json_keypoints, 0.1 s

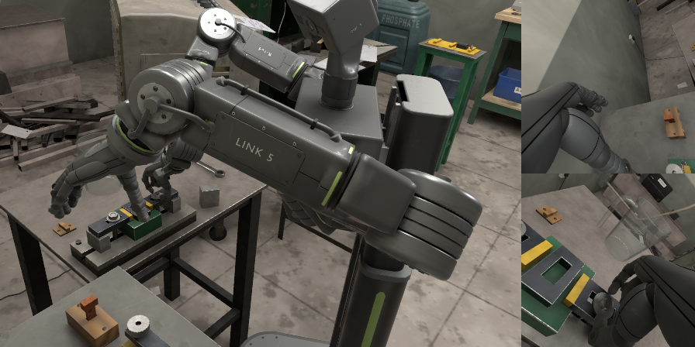R 449 -45 868, -2 1 -100, 87 -49 -2, 18, tips 14 18 91, 14 58 92, 5 38 54, -8 35 49, -18 35 44. L 333 424 1181, 0 0 -100, -100 0 0, 81, tips 13 10 103, 18 -89 104, 3 -90 105, -11 -90 102, -24 -88 86. Base. Camera 83 873 1548, 10 -85 -52, -98 -17 8
{"right": {"points": [450.9, -46.4, 987.7, 432.4, -35.4, 868.2, 465.2, -53.8, 867.3], "thumb": [14.3, 17.8, 91.4], "index": [14.3, 58.4, 92.1], "middle": [5.4, 37.7, 54.0], "ring": [-8.3, 34.9, 48.7], "little": [-18.2, 34.6, 43.6]}, "left": {"points": [332.8, 423.9, 1300.6, 282.2, 423.7, 1180.7, 382.8, 423.6, 1180.4], "thumb": [12.6, 10.4, 103.3], "index": [17.7, -89.1, 104.2], "middle": [3.4, -89.6, 105.2], "ring": [-10.5, -90.1, 102.1], "little": [-23.6, -87.9, 85.7]}, "base": [0.0, 0.0, 0.000]}

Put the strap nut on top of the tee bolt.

{"right": {"points": [451.1, -46.0, 1008.1, 429.9, -33.6, 888.7, 468.0, -54.9, 887.7], "thumb": [13.3, 14.8, 90.4], "index": [13.4, 64.3, 92.0], "middle": [5.4, 37.7, 59.0], "ring": [-8.3, 34.9, 51.7], "little": [-17.2, 32.6, 46.6]}, "left": {"points": [332.8, 424.2, 1300.5, 282.2, 423.9, 1180.7, 382.8, 423.9, 1180.4]}}
